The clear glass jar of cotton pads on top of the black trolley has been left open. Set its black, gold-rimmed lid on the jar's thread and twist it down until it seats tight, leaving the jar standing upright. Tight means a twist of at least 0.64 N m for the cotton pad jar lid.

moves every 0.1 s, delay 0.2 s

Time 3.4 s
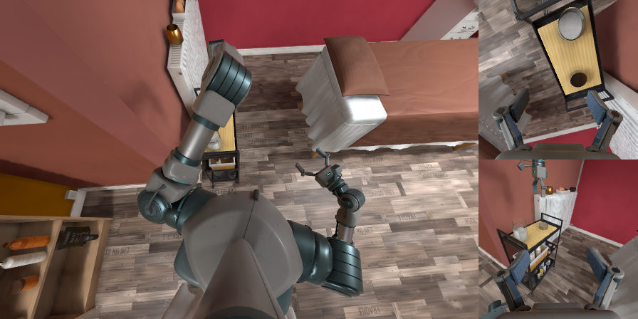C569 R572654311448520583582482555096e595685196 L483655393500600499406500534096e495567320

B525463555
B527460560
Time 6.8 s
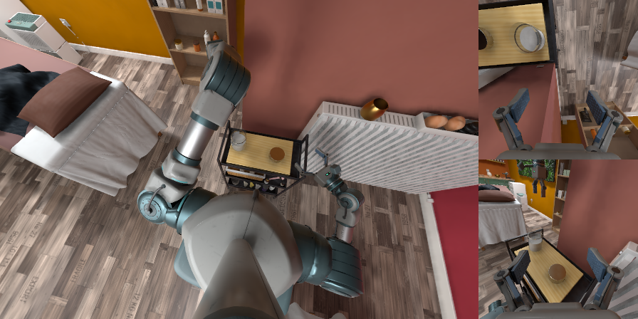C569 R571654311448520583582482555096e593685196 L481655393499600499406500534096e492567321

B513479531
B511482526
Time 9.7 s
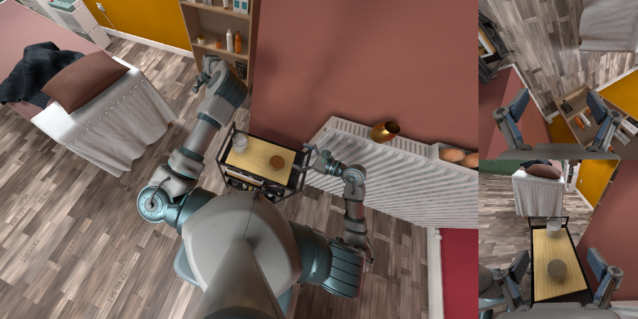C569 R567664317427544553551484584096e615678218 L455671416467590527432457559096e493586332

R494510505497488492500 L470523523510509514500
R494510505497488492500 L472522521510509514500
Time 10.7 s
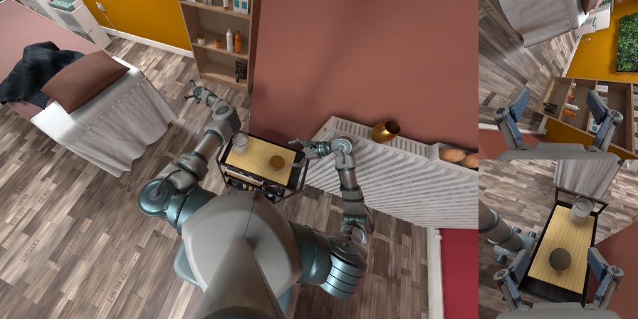C569 R562678323428569510502487599096e618670245 L429694437445550567488416553096e490630336

R497511503500488492500 L499506492508511515500
R497511503501488491500 L502503487508511514500
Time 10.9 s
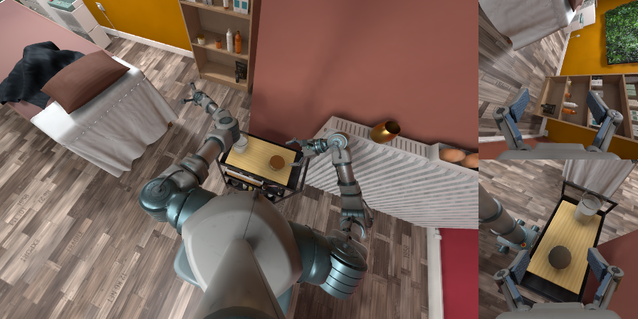C569 R562681324432573503491488599096e617669250 L427697437446541573501413549096e491642332

R497511503501488491500 L505501483507512514500
R497511503501487492500e500488518 L509498479507513515500
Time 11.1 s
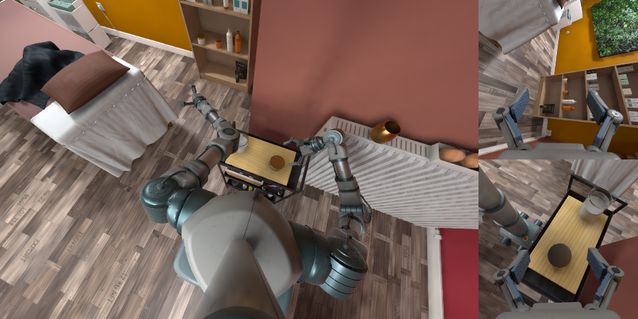C569 R561683325436577497481489598096e616668254 L427699436448531580515411544096e490654326

R498512503502487492500e501487517 L511496476507512514500
R498512502503488492500e500488515 L514494472506512514500
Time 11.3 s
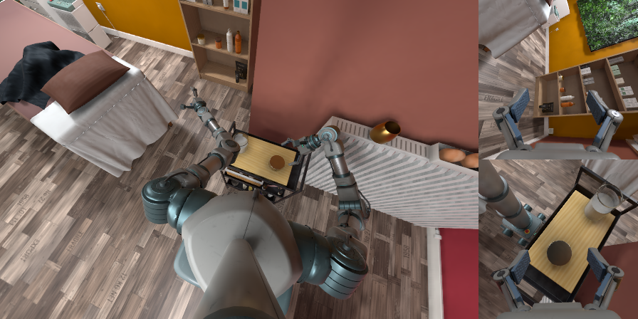C569 R561686326442581491471490595096e615667258 L428700433453522585528412538096e489664318

R498512502503488492500e500488515 L516492468506513514500
R498512502503488492500e498490515 L518490465506513514500
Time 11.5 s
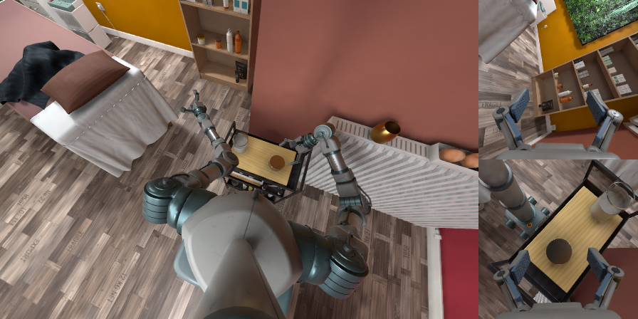C569 R560689327448584487461491592096e616664261 L430700428459514590540414531096e487675308

R498512502503488492500 L520489463506513514500
R498511502504487492500 L523488461506514513500
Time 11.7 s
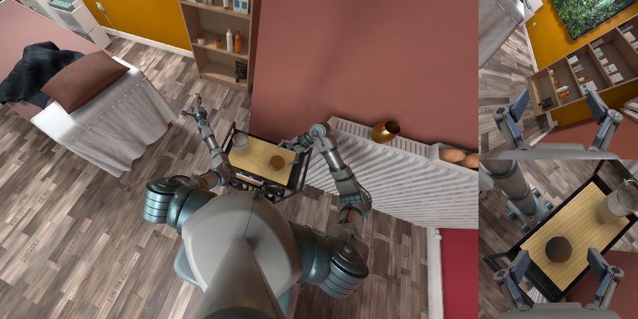C569 R560692328455588484453491588096e616661264 L434699421466507594551418524096e483683297

R499512502504487493500 L524488458505514513500
R499513502505488493500 L525487456505513513500
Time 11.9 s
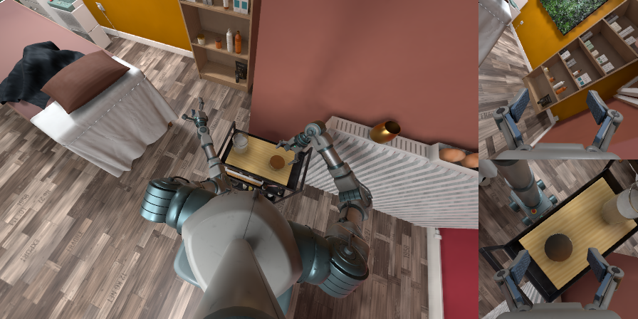C569 R560696329463591482442493581096e615660268 L440696412477499597564424514096e473693280

R499512502505488493500 L526486456505513512500
R499512502505487493500 L528487455504512512500
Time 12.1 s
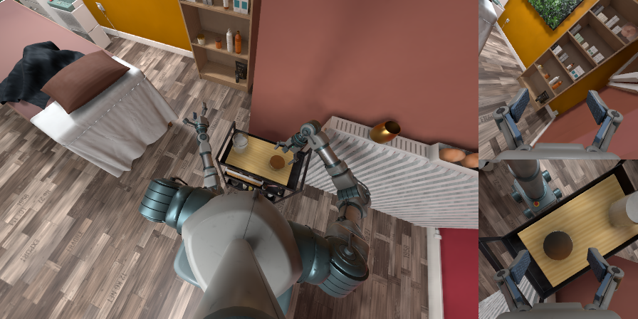C569 R560698329468593481436494577096e614660269 L444695405485496599570429508096e470695273

R499512501506487493500 L528488455504512512500
R500513501506488494500 L529489454504512512500
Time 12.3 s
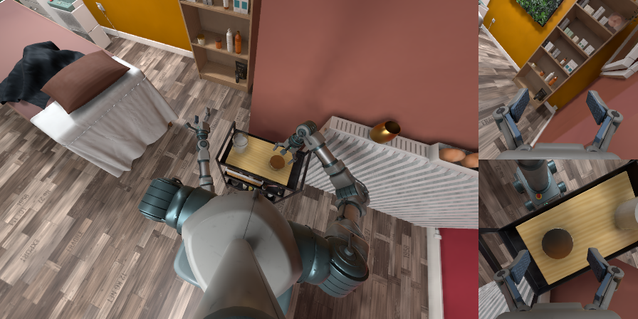C569 R560702330476595482427495568096e613659272 L451692394497492600578437497096e458698257

R500512501506488494500 L530490454503512511500
R499512501506487494500 L531491454502511511500
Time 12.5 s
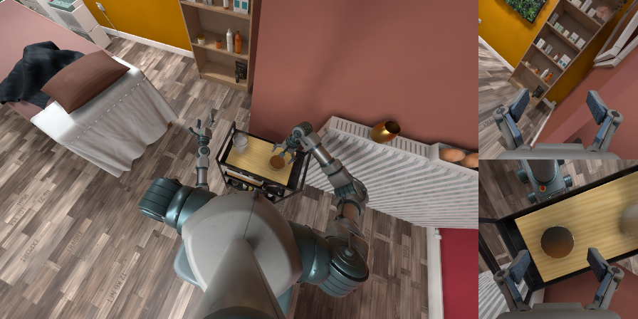C569 R560704330481597483422496562096e612659272 L456691386504490599581443491096e453697252

R500512501507487494500 L531492455502511512500
R500513501507488495500 L533495456502510512500
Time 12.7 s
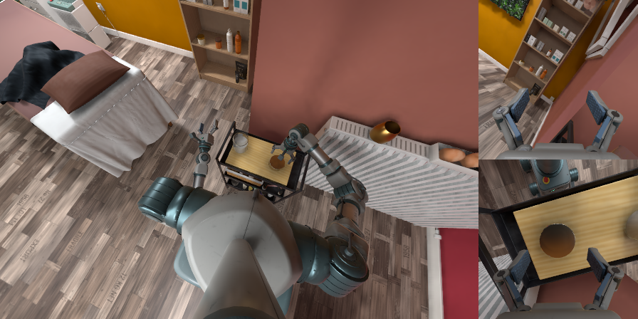C569 R560707331487598486417497555096e612659273 L462690377513490599585450484096e445696244

R500512500507488496500 L533499458502509512500
R500510500506489496500 L529501464501508511500
